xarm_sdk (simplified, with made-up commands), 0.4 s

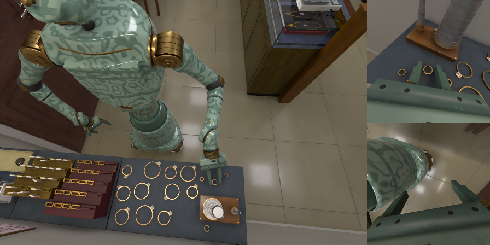R 127 -320 546, -10 23 -97, 48 -84 -25, 110. L 476 443 871, 79 18 -59, 23 -97 0, 32. Base. Camera 539 338 1650, -40 -6 -92, -6 100 -4
right.set_servo_cartesian([126.7, -319.9, 545.9, -165.5, -1.7, 29.2])
right.set_gripper_position(850)
left.set_servo_cartesian([475.6, 442.8, 870.8, 179.6, -54.0, 13.4])
left.set_gripper_position(249)
base.move(0.0, 0.0, 0.0)

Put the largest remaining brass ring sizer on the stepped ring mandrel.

left.set_servo_cartesian([476.3, 442.7, 864.9, 179.6, -54.1, 13.4])
base.move(-0.1, 0.1, 0.0)
